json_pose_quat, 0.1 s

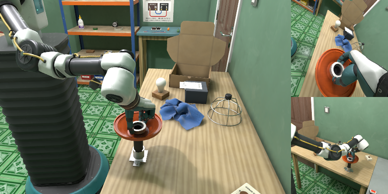R 497 -487 144, 0 0 -100, 57 82 0, 49, tips 15 13 125, 24 78 126, 6 78 126, -10 40 66, -22 39 59. Base. Camera 496 -1055 574, 4 87 -49, 100 -6 -1
{"arm": {"position": [0.497, -0.487, 0.144], "rotation": [0.000, -0.296, -0.955, -0.001], "gripper": 0.049, "thumb": [0.015, 0.013, 0.125], "index": [0.024, 0.078, 0.126], "middle": [0.006, 0.078, 0.126], "ring": [-0.010, 0.040, 0.066], "little": [-0.022, 0.039, 0.059]}, "base": [0.000, 0.000, 0.000]}

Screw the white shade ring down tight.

{"arm": {"position": [0.496, -0.488, 0.143], "rotation": [0.000, -0.395, -0.919, 0.004], "gripper": 0.035, "thumb": [0.015, 0.020, 0.124], "index": [0.024, 0.078, 0.125], "middle": [0.006, 0.077, 0.124], "ring": [-0.010, 0.040, 0.065], "little": [-0.021, 0.039, 0.059]}}
